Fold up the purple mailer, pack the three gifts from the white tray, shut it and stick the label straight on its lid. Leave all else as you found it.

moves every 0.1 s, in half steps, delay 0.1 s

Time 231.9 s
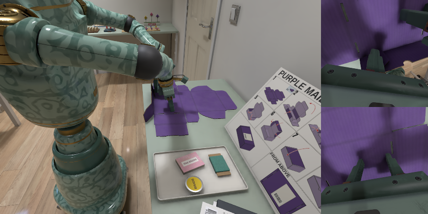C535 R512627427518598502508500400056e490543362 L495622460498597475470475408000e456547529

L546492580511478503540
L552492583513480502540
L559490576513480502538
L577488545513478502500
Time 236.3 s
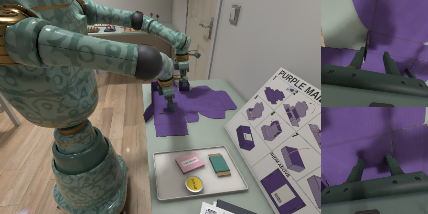C535 R512627427518598502508500400056e490543362 L530614463511599491505491401045e471542510

L504522460487500498500
L504528466480500500500
L502536470482500501500e496524493
L502540479486500500500
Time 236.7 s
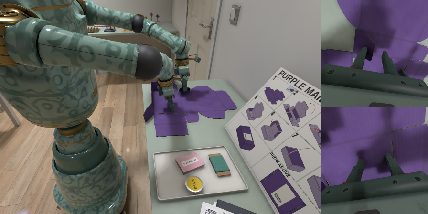C535 R512627427518598502508500400056e490543362 L531618456512598483505483402040e471546508

L502528490492500500500
hold
L501502499
hold
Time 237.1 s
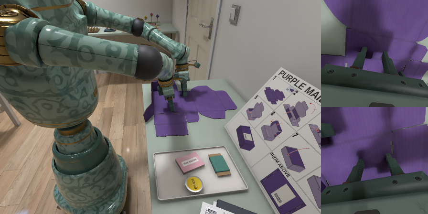C535 R512627427518598502508500400056e490543362 L531624453511597477505476403040e471549507

R499520496 L501498501501500499500
R499502496 L501480510508500500500
R497478497501500501460 L499460525518500502500
R486442497504500502460 L495458544523500500500
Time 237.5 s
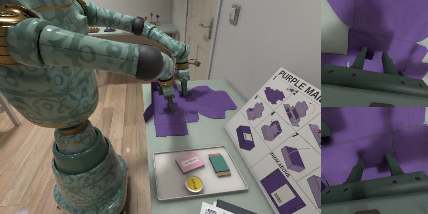C535 R511626427517598502508500400056e491543361 L531621455511598481505481402040e471548508

R472416494506500500460 L482470553523500498500
R459416489507500502482e509438463 L453490532516500496500
R450428479506500503500 L425508500510500496516
R436450465507500504500 L418522476507500496500
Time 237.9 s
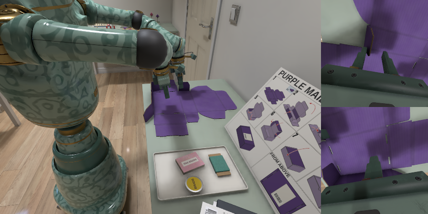C535 R503608425517598507507505400000e493529353 L521616462514599496505495400044e469541515

R425472456508500503500 L426534466506500497500
R418490454507502502500 L455540474506500497500
R416504456506502503500 L480542488506500497500
R422526462507500504500 L494540497
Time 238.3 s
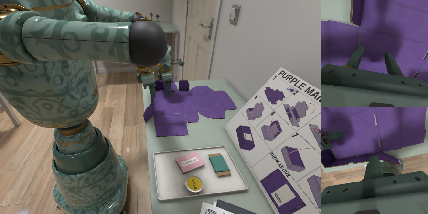C535 R488604416516598512507511401000e492526344 L511623457517599500505499400056e468544515

R434548469507500504500 L499536499
R462570481506500503500 L500522500
R497582489506500503500 L500522500
R536562468504500507500
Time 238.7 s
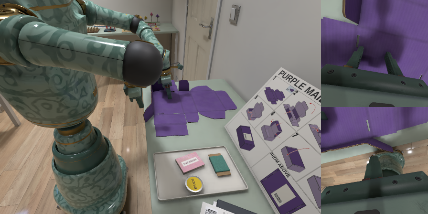C535 R477618410513598517506517402000e490539336 L511627457517598501505500400056e468546514

R563532448503498509500
R584512466500498511500
R592502506498498513500
R575498550504498513500
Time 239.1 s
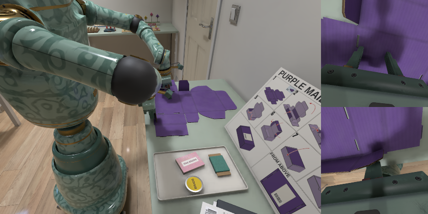C535 R493623405505598518506518402000e488538330 L511627457517598501505500400056e468546514

R549498575510498513500
R512498579512498513500
R483498572514496512500
R469500552510498507500
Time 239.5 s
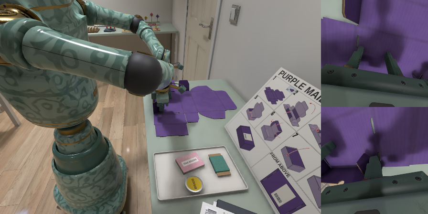C535 R497622421495596526506526404000e490542341 L511627457517599501505500400056e468546514

R467500532
R478502515
hold
hold
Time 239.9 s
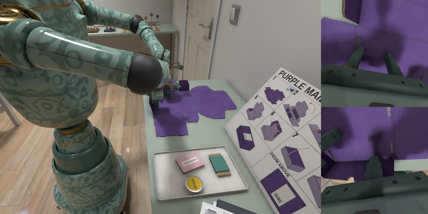C535 R493622425494596527505528404000e490543343 L511627457517598501505500400056e468546514

hold
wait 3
R503502500
hold
R503500500
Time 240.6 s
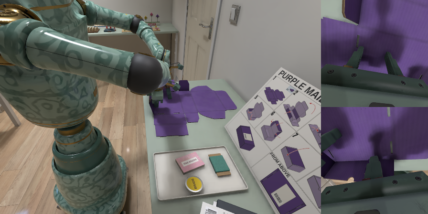C535 R493623425494596527505528404000e490543343 L511627457517598501505500400056e468546514

hold
R506500497
R520498483496500498500
R538496464490500498540 L499522501
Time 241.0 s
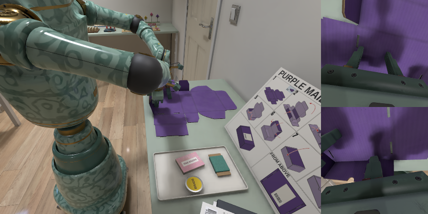C535 R494622424494596527505527404000e490542343 L511627457517598501505500400056e468546514

R545494440489500497540
R550492425489500497540
R558490425489500497540
R568490438487502498540
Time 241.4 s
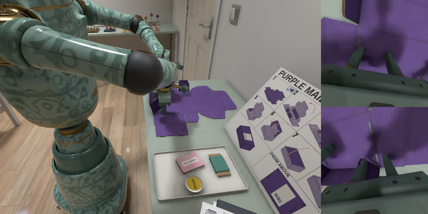C535 R502621413496598520506520402040e490539337 L511627457517598501505500400056e468546514

R583490468486502497520
R593492496487500495500
R592502518489500497500
R583516526489500497500
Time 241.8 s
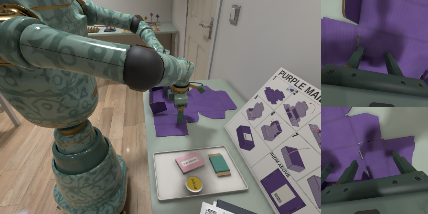C535 R522619405498599510506510401090e491538343 L511627457517598501505500400056e468546514

R553530521492500497500
R521538510
R506538503
R503528503
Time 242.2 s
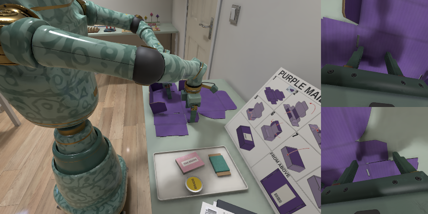C535 R531626408499600505506505400090e491543353 L511627457517598501505500400056e468546514

R503516503
hold
hold
R504504507
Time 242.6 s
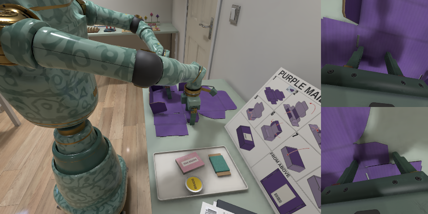C535 R531627408500600505506505400090e490544354 L511627457518598501505500400056e468546514

R507502513
R505502517
R502500517e501494513
R501490513
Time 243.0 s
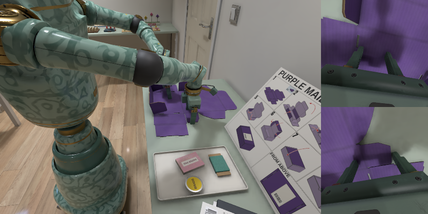C535 R532627411500600505506505400090e491544357 L511627457518598501505500400056e468546514

R500478511
R500472514
R500472517
R500470520
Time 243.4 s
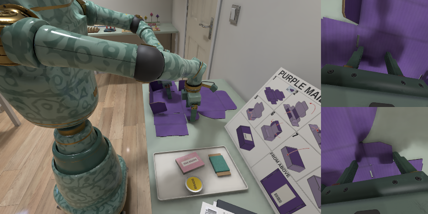C535 R532623411500600504506504400091e491540356 L511627457517598501505500400055e468546514

R498472524
R498476527
R498482521
R502506487508498500500
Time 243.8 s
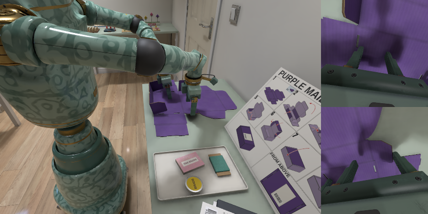C535 R532617414500600504506504400091e492538358 L511627457518598501505500400055e468546514

R504532455514498500500
R504548458516500502500
R503548483516500502500
R501528504516500502500
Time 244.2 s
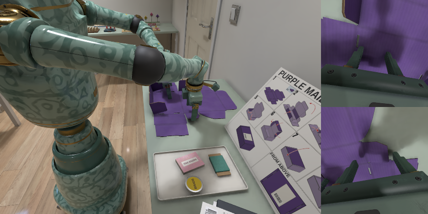C535 R532623408499599513506513401090e491543348 L511627457518598501505500400055e468546514

R500502517518500502500
R500482523521500502500
R501470521520500500500
R501462524514500500500
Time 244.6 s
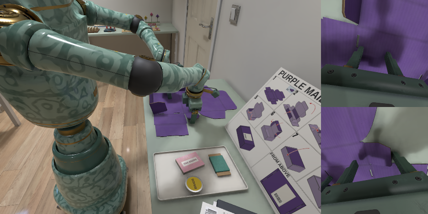C535 R532624411498597526506526404090e490545345 L511627457518598501505500400055e468546514

R499460528504500502490
R498470535487500501500
R498482538476500498474e513466568
R499492531476500492500
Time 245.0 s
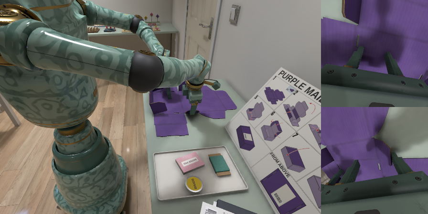C535 R532616416498596527506527404080e491541347 L511627457518598501505500400055e468546514

R501498521483502488500
R502500517486502486500
R500502520489502486484
R499506528
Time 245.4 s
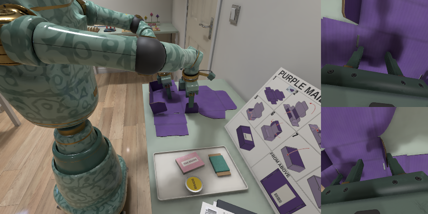C535 R531615421506599513507512401060e492536357 L511627457517598501505500400055e468546514

R499514537501500499496
R499522540511500500500
R499528537520500500500
R499536528520500500500
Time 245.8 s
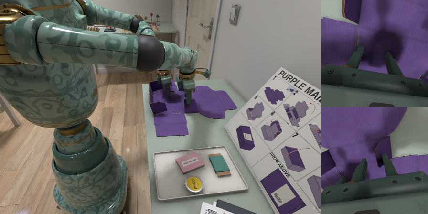C535 R531617429510599514506513401040e491538363 L511627457517598501505500400055e468546514

R501540521516500502500
R501528513
hold
hold
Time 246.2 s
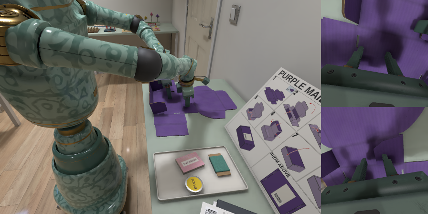C535 R531624433509597524506524403040e490545363 L511627457517598501505500400055e468546514

R502482490492500500500
R503460477482500498500
R512458461477500497500
R521470450477500497497
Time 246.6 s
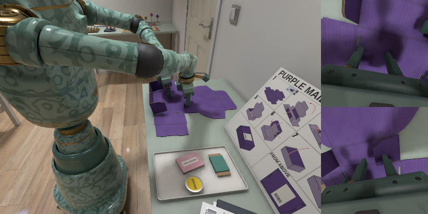C535 R531620431510598518506517402040e491541363 L511627457517598501505500400055e468546514

R531500440479500504500
R535526436481500510497
R522526459489500508500
R509508486496500501497
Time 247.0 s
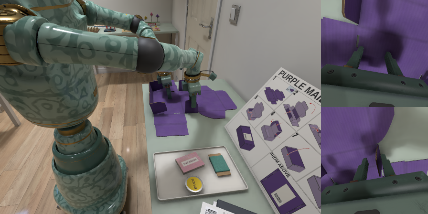C535 R537620417507600502507501400034e491540364 L511627457517598501505500400055e468546514

hold
R503500500500500500497
hold
R501502501500500500497
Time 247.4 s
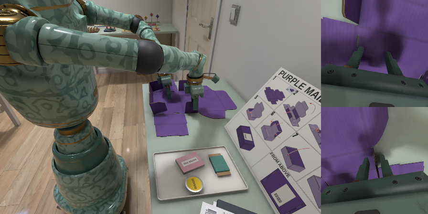C535 R538620417507600501507501400028e491540364 L511627457518598501505500400055e468546514

hold
R501502501500502500497
Re501494504
R501502501499500501497
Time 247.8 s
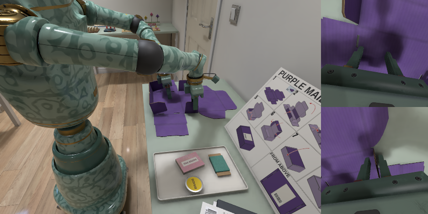C535 R537620417507600501506501400022e491540364 L511627457518598501505500400055e468546514

hold
R500500500500500500497
hold
R503502500
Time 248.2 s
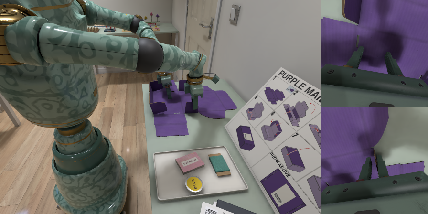C535 R537620417507600501506500400016e491539364 L511627457517598501505500400055e468546514

R503502500
R501502501500500500497
hold
R501500499500500500497
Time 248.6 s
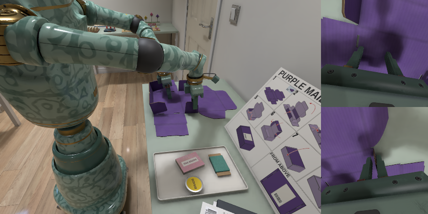C535 R538620417508600501506500400013e491540364 L511627457517598501505500400055e468546514

hold
R503502500500500500497
hold
R501502501501500501497
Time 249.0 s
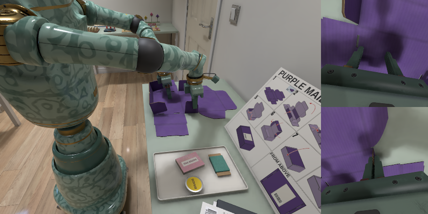C535 R538620417508600501506500400003e491539364 L511627457518598501505500400055e468546514

hold
hold
hold
R490492501499498501500 L497524503
